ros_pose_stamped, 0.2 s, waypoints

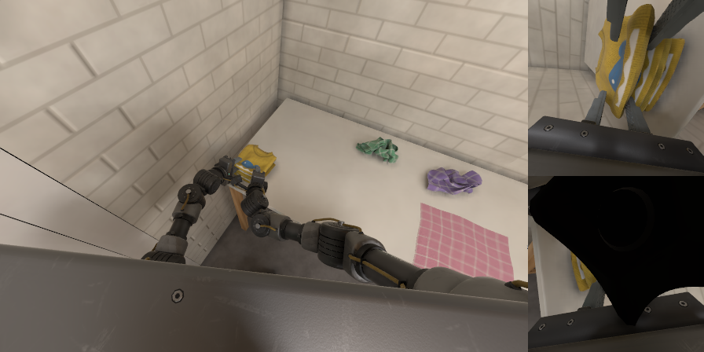R 584 87 891, 89 9 -44, 45 -21 87, 34. L 625 175 893, 80 -33 -51, -46 22 -86, 34. Base. Head 6 57. Camera 121 7 1597, 54 5 -84, 10 -99 0
right_pose: {position: {x: 0.5843, y: 0.0865, z: 0.8913}, orientation: {x: 0.646, y: 0.551, z: 0.436, w: 0.299}}
right_gripper: {position: 0.0345}
left_pose: {position: {x: 0.6250, y: 0.1752, z: 0.8925}, orientation: {x: -0.473, y: 0.727, z: -0.411, w: 0.281}}
left_gripper: {position: 0.0343}
base: {forward: 0.0000, left: 0.0000, turn_left: 0.000}
head: {pan: 0.100, tilt: 0.999}

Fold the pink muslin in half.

right_pose: {position: {x: 0.5840, y: 0.0865, z: 0.8935}, orientation: {x: 0.645, y: 0.552, z: 0.436, w: 0.300}}
left_pose: {position: {x: 0.6250, y: 0.1753, z: 0.8940}, orientation: {x: -0.473, y: 0.727, z: -0.411, w: 0.282}}
head: {pan: 0.101, tilt: 0.999}
